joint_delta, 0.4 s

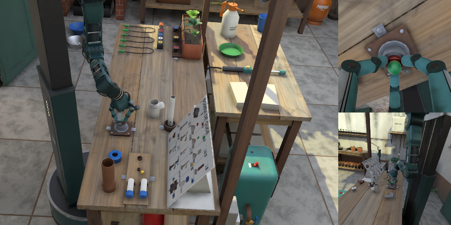R joints 100 -21 114 40 -99 84, 121 -172 63, 0 0 -100, -100 -2 0, 30, tips 0 -23 152, 20 11 152, -21 12 152. Torso joints 792. Base. Camera -384 -1398 1253, 41 64 -65, 87 -48 7

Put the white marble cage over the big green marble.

R446496562512476540523t500488500i511506500m491506500 B500500500
